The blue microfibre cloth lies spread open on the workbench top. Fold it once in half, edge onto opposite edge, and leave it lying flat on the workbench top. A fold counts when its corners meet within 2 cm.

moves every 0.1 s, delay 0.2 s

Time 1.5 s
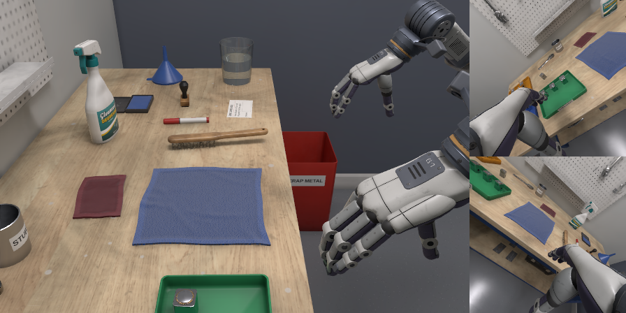C532 R570602457500600500400500501096t515488623i521606624m504606625r487607622l472604602e655592499 L541587337500600500600500499096t515512623i521394624m504394625r487393622l472396602e600578271

hold
B505500497
B517500489
B533500479
B546501471
B554502466
B555503465
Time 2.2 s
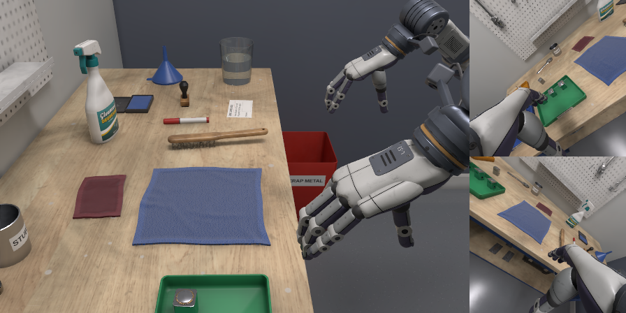C532 R566601462500600500400500505096t515488623i521606624m504606625r487607622l472604602e652592501 L532586343499600500600501495096t515512623i521394624m504394625r487393622l472396602e590578274

B549503469
B536503476
B519503487
hold
hold
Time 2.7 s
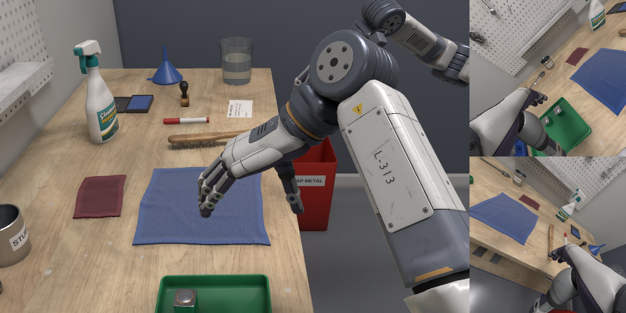C532 R551602475501600500401501516096t515488623i521606624m504606625r487607622l472604602e642592504 L504588361501600500599499484096t515512623i521394624m504394625r487393622l472396602e555578287

hold
hold
hold
hold
hold
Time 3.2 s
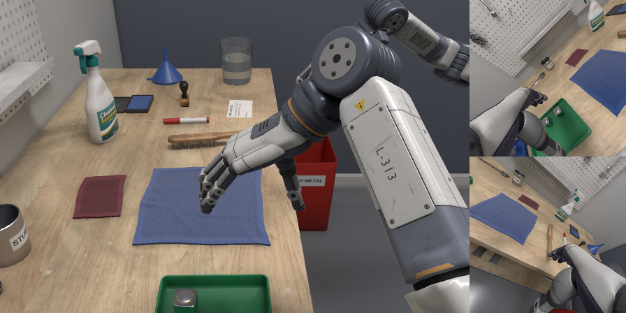C532 R552602475500600500401500516096t515488623i521606624m504606625r487607622l472604602e642592504 L505587361500600500599500484096t515512623i521394624m504394625r487393622l472396602e553578287

hold
hold
hold
hold
R489500494500498500500t500511501i500489501m500488500r500488500l500491504 L503501514t500489501i500511501m500512500r500512500l500509504
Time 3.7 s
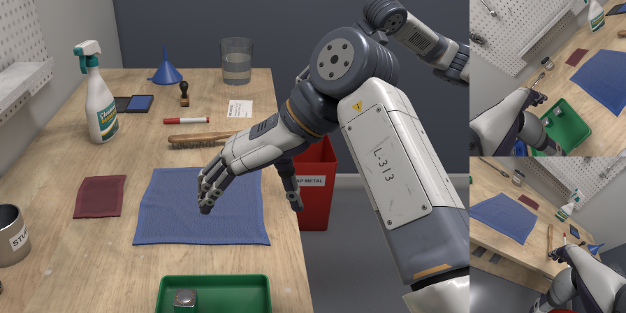C532 R552602475500600500401500516096t515488623i521606624m504606625r487607622l472604602e642592504 L505587360500600500599500484096t515512623i521394624m504394625r487393622l472396602e553578287

R478501487500496500500 L507502529500499500500
R464503481500494501500t500513501i500487500m500488500r500489500l500494503 L510508546500498501500t500487501i500513500m500512500r500511500l500506503
R457506478500494501500t500512500i500489500m500488500r500489500l501492503 L511515553500497501500t500488500i500511500m500512500r500512500l501508503
R453509475500493501500t500512500i500488500m500488500r500488500l501481503 L512524555t500488500i500512500m500512500r500512500l501519503
R454513474500493501500t500511500i500488500m500488500r500489500l500482502 L512531551500497500500t500489500i500512500m500512500r500512500l500518502
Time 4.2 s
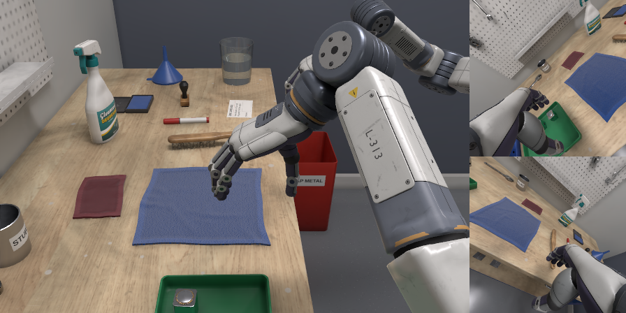C532 R542602470500600500401500510075t515501625i521591625m504592625r488593622l472596606e632596501 L508589373499600500599501486075t515499625i521409625m504408625r488407622l472404606e551578295

R457518476500493501500t500511500i500488500m500488500r500488500l500487500 L510539544500497501500t500489500i500512500m500512500r500512500l500513500e500509530
R459523477500493501500t500510500i500490500m500489500r500488500l500496500 L509545538500497501500t500490500i500510500m500511500r500511500l500505500e501507522
R466527481500493501500t500508500i500495500m500495500r500495500l500497500 L507546528t500492500i500505500m500505500r500505500l500503500e501509516
R473528484500494501500t500502500i500497500m500497500r500496500 L505544521501498500500t500497500i500503500m500503500r500504500
R481525490501495501500t500499500i500499500m500499500 L503536513t500501500r500502500
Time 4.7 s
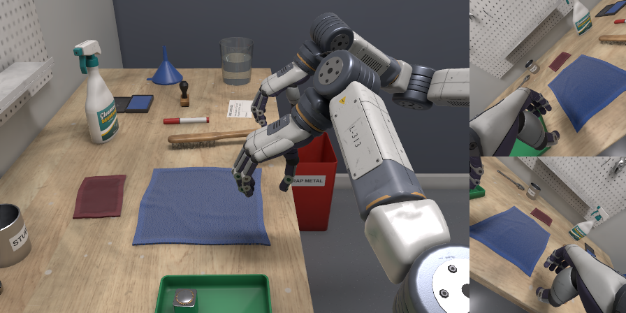C532 R521611458499600499400499498039t515519625i521573625m504573625r488574622l472575609e612602491 L513607395498600499600501490039t515481625i521427625m504427625r488426622l472426609e550582313

R487519493t500504499i500496499m500497499 L503527509t500496499i500504499m500503499
R494512497500498501500t500501500i500499500m500499500 L502515504500499501500t500499500i500501500m500501500
Rt500505499i500498500m500499500 Lt500495499i500502500m500501500
Rt500501500i500502500 Lt500500501i500498500m500499500
Lt500501500
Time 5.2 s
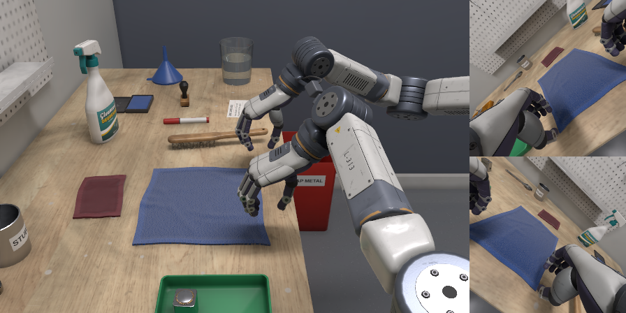C532 R513620454499600500400499492033t515522624i521569625m504571625r488571622l472573609e607607485 L514620401498600500600502492032t515477624i521431625m504430625r488429622l472427609e551589317

Rt500499500 Lt500501500
R498506500m500501500 L497505500
R493515499t500499500 L492514502
R490525498 L489525503
R488531498 L488531503500501500500
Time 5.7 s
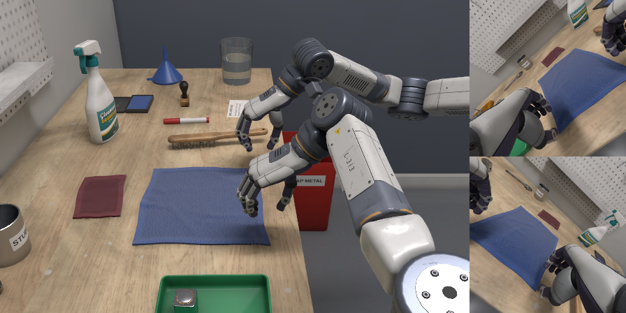C532 R513622454498600500400498492033t515523624i521571625m504571625r488571622l472573609e607607485 L513622401498600500600502493034t515477624i521429625m504429625r488429622l472427609e551590317

R491531499500501500500 L490531502
R495525499 L494525501e503510499
R498516500 L498516501500500500500e501503501
R500508500 Le500500501
hold
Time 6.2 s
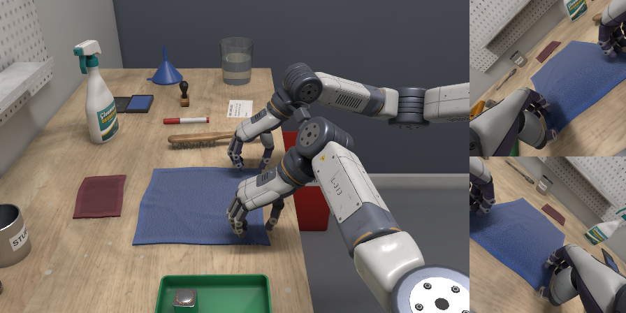C532 R509634453498600500400498492034t515523624i521571625m504571625r488571622l472573609e607612483 L509634402498600500600502492033t515477624i521429625m504429625r488429622l472427609e553596318

L500500500
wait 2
R500501500 L501502500
R499503500 L501505500
R499506500501499501500 L500507500
R500507500 L499506500
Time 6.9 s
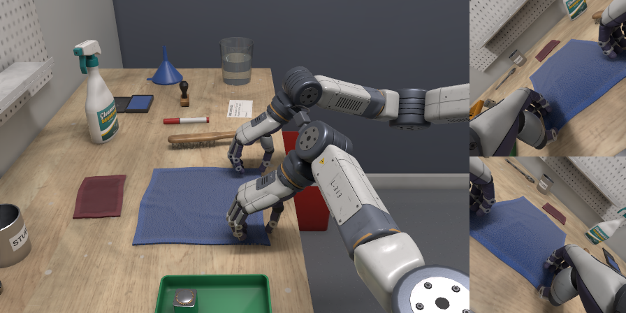C532 R509636453498600500400498492034t515523624i521571625m504571625r488571622l472573609e608613482 L509636402498600500600502492033t515477624i521429625m504429625r488429622l472427609e553596318

R500507500500500500500 L500506500501500500500
R500506500i500501500r500499500l500499500 L500506500
R500500500500500500500t500504500i500499500m500499500r500495500l500495500 L500500500500500500500
Rt501508499i500497500m500498500 Li500500501m500500501
hold
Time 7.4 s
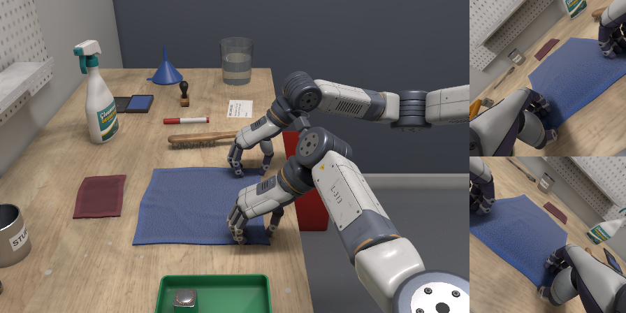C532 R508639453497600500400497492034t515523624i521571625m504571625r488571622l472573609e608614482 L509638402498600501600502492033t515477624i521429625m504429625r488429622l472427609e553597318

Rt500506499i500496500m500497500r500498500l500498500
Ri500496499m500497499r500498500l500498500 Lt500501500
Rt500503499m500497499r500497500l500497500
Rt500501500i500498500m500498500
hold
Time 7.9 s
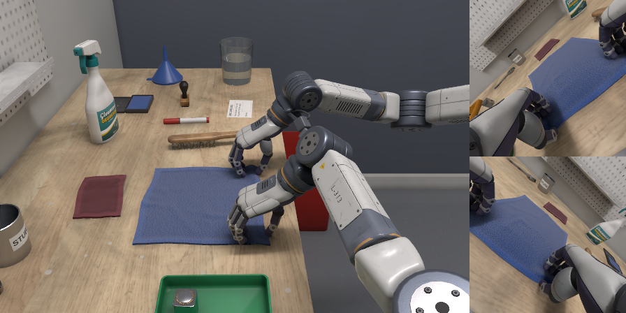C532 R508638453497600500400497492021t515531623i521567625m504568625r488565622l472568609e608614482 L509638402498600500600502492033t515477624i521429626m504429625r488429622l472427609e553597318

Rr500499500l500499500 Lt500498500i500504499m500503500r500503500l500503500
R500501500t500505499i500496499m500497499r500498500l500498500 Lt500496500i500507499m500505500r500505500l500505500
R500502500t501509498i500494499m500496499 L500502500t500496500i500506500m500505500r500505500l500505500
R500504500 L500503500t500496500i500504500m500505500r500505500l500505500
R500504500t500506498i500496499m500497499r500498500l501498500 Lt500496500i500505500m500505500r500505500l500505500
R500505500t500504499i500496499m500497500r500498500 L500503500i500505500m500505500r500505500l500505500
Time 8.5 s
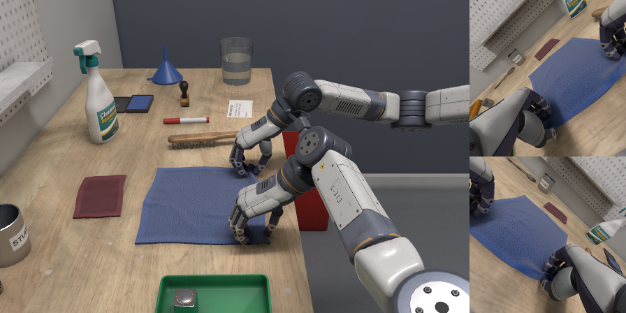C532 R508639453497600500400497492009t516538622i521562624m504563624r488562622l472564609e608614482 L509638402498600500600502492025t515474624i521435625m504434625r488434622l472432609e553597318

Rl500498500 L500504500t500496500i500505500m500505500r500505500l501505500
Rt500503499r500499500 Lt500496500i500506500m500505500r500505500l501505500
Rt500504499i500496499m500498500r500498500l500498500 Lt500496500i500506500m500505500r500505500l500505500
R500505501 Lt500496500i500506500m500505500r500506500l500505500
L501505500t500496500i500507499m500505500r500506500l500505500
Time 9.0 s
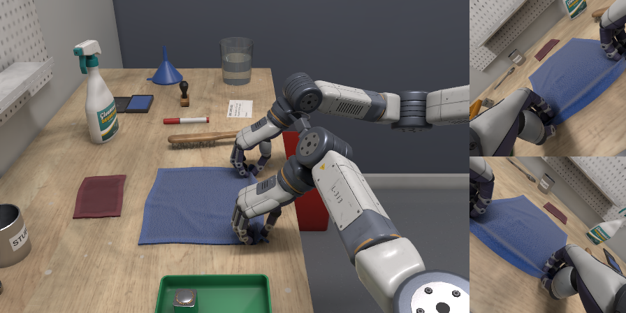C532 R508639453497600500400497492005t516540621i521560624m504561624r488559622l472561609e609614482 L509638402497600501600503492012t515468624i521442626m504441625r488442622l473440609e553597318

Rt500505499r500499500l500499500 Lt500496500i500507499m500505500r500506500l500505500
Rm500499500 Lt500495500i500507499m500505500r500506500l500505500
Ri499496500m500498500 L500504500t500494500i500505499m500505500r500505500l500505500
R500506500t500505498r500499500l500499500 Li500501499m500501499l500504500
Ri500495499m500498500 L500505500t500491498i499506498m500503499
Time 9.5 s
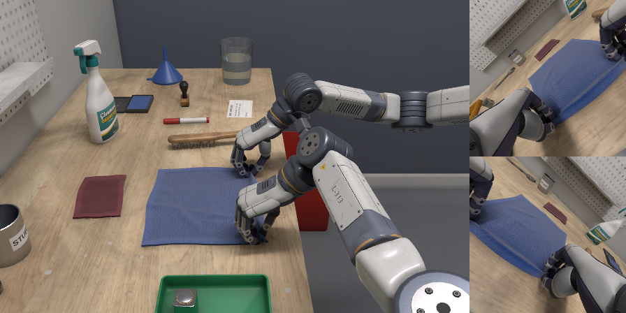C532 R508639453496600500400497492003t516541622i521559624m504560624r488557622l472559609e609614482 L509638402497600501600503492004t515466625i521447626m504447626r487450622l472447609e553597318

R500506501t500506498i500495499m500498500r500498500l500498500 Lt501486495i499510496m500505498
Lt501482493i499513495m500507497
hold
Rt501507498i500495499m500498500
L500504500t501482494m501505498
Rt500508497r500499500l500499500
Ri500494498m500497499
Rr500499500
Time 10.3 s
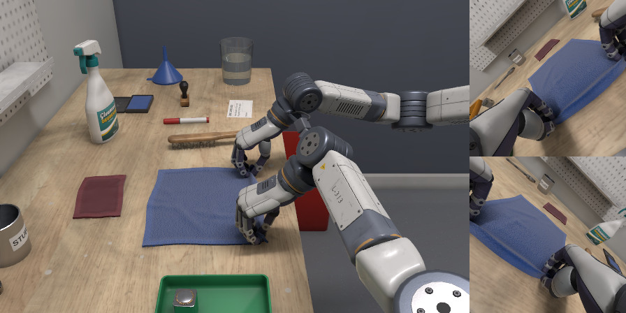C532 R508639453496600500400496492002t516541623i521558625m504558624r488555622l472557609e609614482 L509638402498600501600502492001t516464625i522448626m504449625r487453622l472451609e553597318

R500503501 L499502500
R499495500 L498494501500500500500
R496486500 L495484501
R489477499499500500500 L489476502500500502500
R486476498 L486476501
R490484498 L490485500
hold
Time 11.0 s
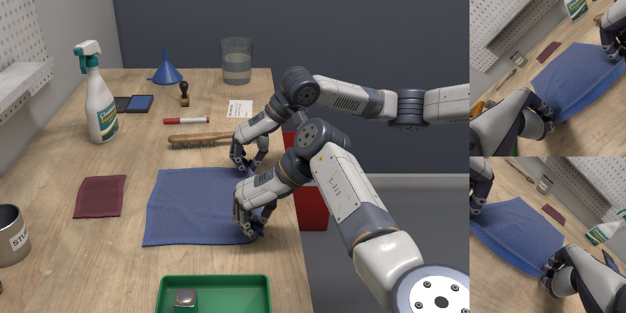C532 R507636453497600500400497492002t516541622i521558625m504557624r488554622l472556609e606612481 L508634402498600501600503492000t516464625i522448626m504449626r487453622l472451609e553595319

hold
hold
R493490500500501503500 L493491500500499503500
R485481499500501505500 L485482500500499505500
R477474499500500506500 L476476500501500506500
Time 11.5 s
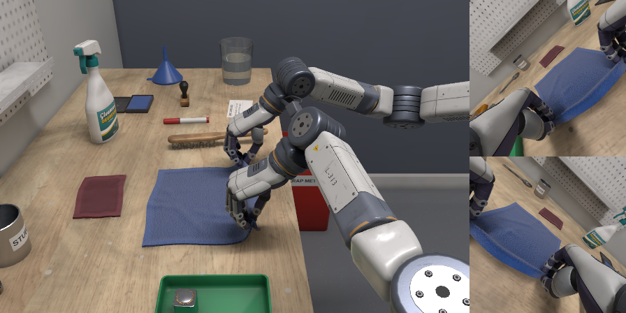C532 R504630453497600499400497492002t516541622i521558625m504557624r488554622l472556609e603610480 L504629402496600500600504492000t516464625i522448626m504449626r487453622l472451609e552593319

R472477499500500506500 L470478499501500506500
R467482500500500507500 L465484499501500506500e498486506
R464490500500500507500 L463491499500500507500
R462499500499500507500 L463501499500500507500
R463508499499500507500i499494498 L464509499501500507500
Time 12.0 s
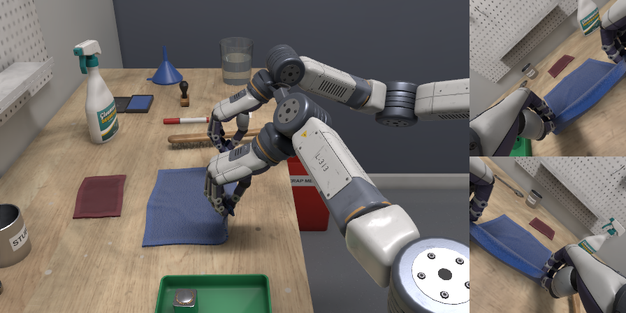C532 R494621452489599499401489492002t516541622i521558625m504557624r488554622l472556609e596606476 L494621402488599501599512493000t516464625i522448626m504449626r487453622l472451609e551587322

R467517500500500507500 L467518498501500507500
R471524500500500507500 L470524499501500507500
R477527501500500507500 L477527499500500506500
R483526501500500506500 L484525500500500505500
R489521500500500505500 L490521499501500504500
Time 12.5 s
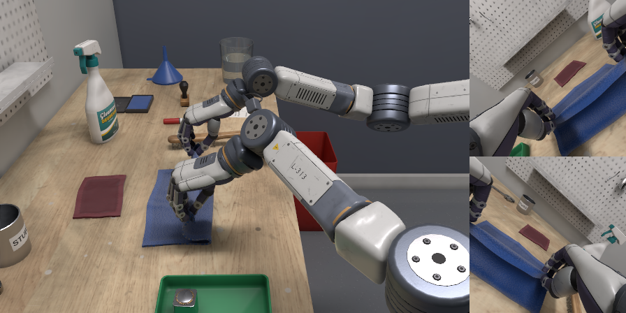C532 R475625452477597498403477492002t516541622i521558625m504557624r488554622l472556609e588605467 L475625401476597502597524493000t516464625i522448626m504449626r487453622l472451609e552588326

R493515500 L493516499501500503500
R497509500500501502500 L496509499
R499504500 L499504500500500501500
L501501501500500501500
hold
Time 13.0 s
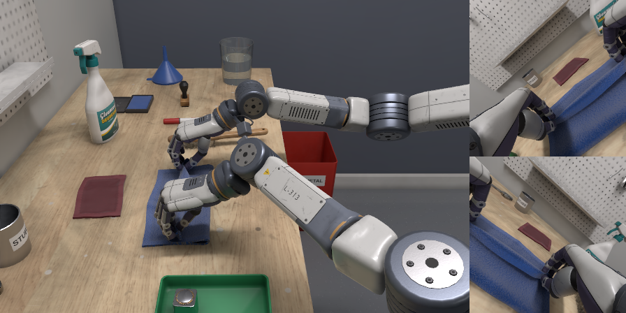C532 R469634452470595498405470492001t516541622i521558625m504557624r488554622l472556609e587608463 L469634401471596502595529493000t516464625i522448626m504449626r487453622l472451609e554593329

L500500500
Ri500494498 Lt501483494i498511496m500504498r500499500l500499500
R500500500499499499500t500499500i500501500m500504501r499507501l499506501 Lt500493497i499501499m500496499r499492501l499493501
Rt499484502i500512501m500513501r500515501l499513501 Lt499510500i499486501m500482501r499482501l498480502
R499499500t499476502i500518500m500515500r500519500l500522500 L499500500t499520500i500475500m500478501r499475500l500474500
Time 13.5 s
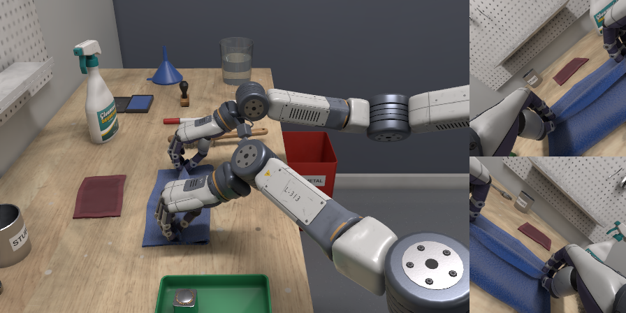C532 R469634452470595498405470493002t516541622i521558625m504557624r488554622l472556609e587609463 L469634401470595502595530493000t516464625i522448626m504448626r487452622l472450609e554593329

R497500500t500479501i500516500m500513500r501513499 L497500500t499521500i499477499m500485499r500482499
R495500500500500501500m500510500r500509499l501510499 L495499500m500489499r501491499
R492500500500500503500r500506499 L493499500500500502500t500504499m500494499r501493499l501494499
R489498500500500506500r500504500 L489499500500500505500i500499500
R486497500499500508500 L486498500500500508500e501498504
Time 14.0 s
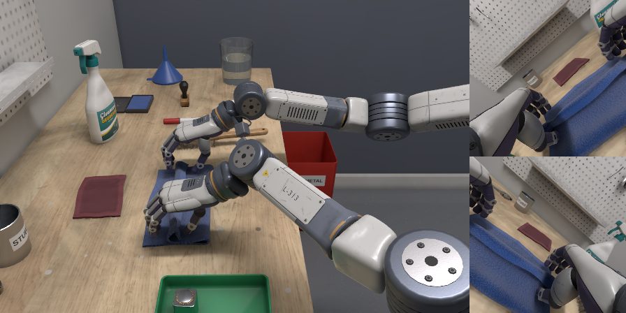C532 R468634453470595497405470492045t515517624i521577625m504576625r488576622l472579609e586608462 L468634401470595502595530493046t515484624i521423625m504424625r487427622l472423610e554593329

R485496500499500509500 L484496499501500509500e500497504
R485493500499500508500 L485492499501500509500
R488487500500500507500 L488487499501500507500
R492479501500500505500 L492480499500500505500
R499471503500500501500 L498470498500500501500
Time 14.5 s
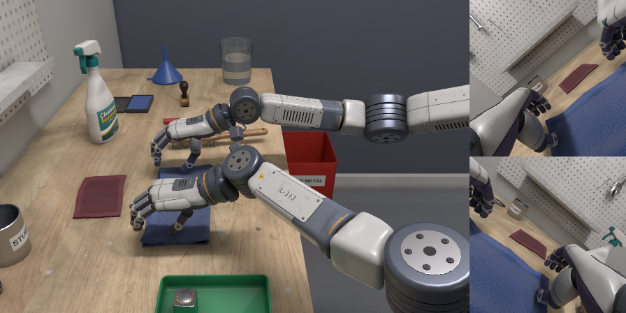C532 R460632453458591496410458493047t515516624i521578625m504578625r488579622l472580609e584607459 L461632401458591503590542493047t515484624i521422625m504422625r487422621l472420609e554592331

R506463505500500497500 L506463497500500497500
R516459506501500493500 L516459494500500493500
R525460508501500490500 L526460492499500490500e493479479
R536463510501500487500e509483526 L536463490499500487500e493478477
R544470511501500486500 L544469490499500486500e494481478
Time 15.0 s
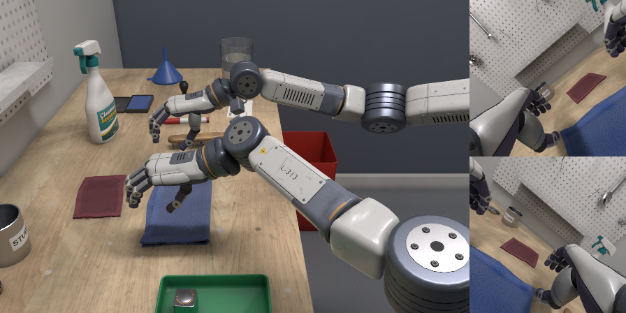C532 R462618454459591496409459492047t515516624i521578625m504578625r488579622l472580609e583602461 L462618400459591503591541493047t515484624i521422625m504422625r487422621l472420609e552586328

R550477512501500486500 L551477490498500485500e497488477
R552484512501500486500 L553484490498500486500e498493480
R549490511501500488500 L550490490499500488500e499497481
R542495508500499491500 L542495492499500491500e499497486
R531499505500499493500 L531499495499500493500e500500490
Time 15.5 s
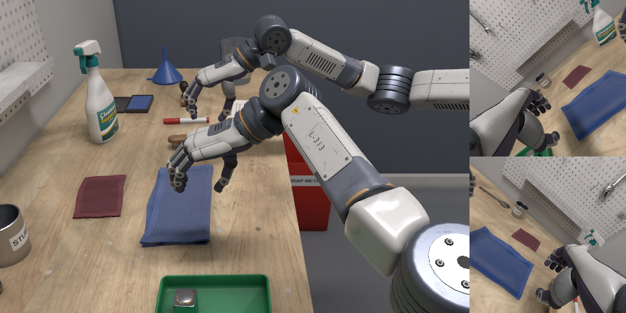C532 R486603460482598499402482492047t515516624i521578625m504578625r488579622l472580609e590596475 L487604394482598501598519493047t515484624i521422625m504422625r487422621l472420609e550579317

R520500503 L519501498499500495500
R509500501500500497500 L509500499
L503501500
hold
hold
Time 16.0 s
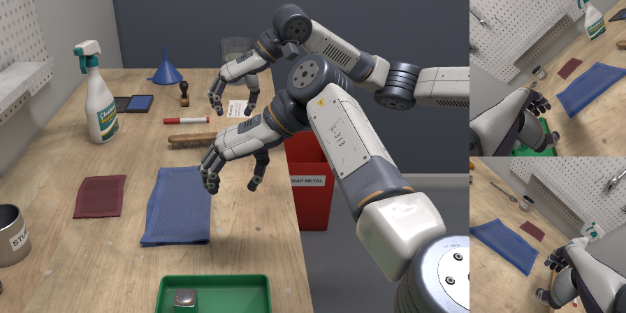C532 R498603462490600499401490492047t515516624i521578625m504578625r488579622l472580609e597597482 L498602392489599500599511492047t515484624i521422625m504422625r487422621l472420609e550579312

hold
hold
hold
hold
hold
